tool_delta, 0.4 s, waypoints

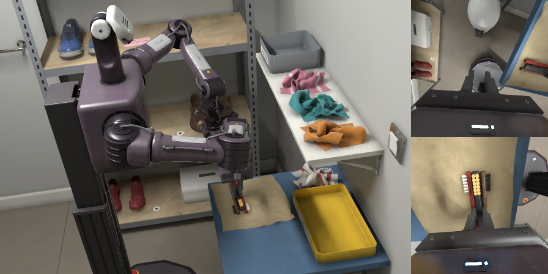R 9 1178 1328, 0 100 0, -99 0 -15, 13. L -58 1135 1529, 0 100 0, 30 0 -95, 25. Base. Camera 1207, -5 57 82, 100 9 0

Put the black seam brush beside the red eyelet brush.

R502500501500500500497 L500500500500500500500 B500500500
